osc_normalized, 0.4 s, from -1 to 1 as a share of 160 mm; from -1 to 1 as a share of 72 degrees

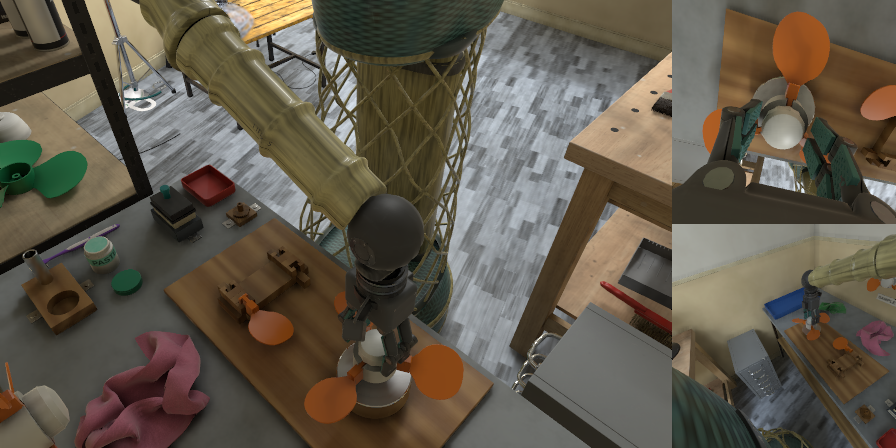R 706 327 138, 0 -1 -100, -28 -96 1, 66. Base. Camera 1075 486 775, -61 -37 -70, -50 86 -1

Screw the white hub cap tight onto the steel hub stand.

[-0.004, 0.003, -0.001, 0.000, 0.001, 0.003, 0.17, 0.000, 0.000, 0.000]
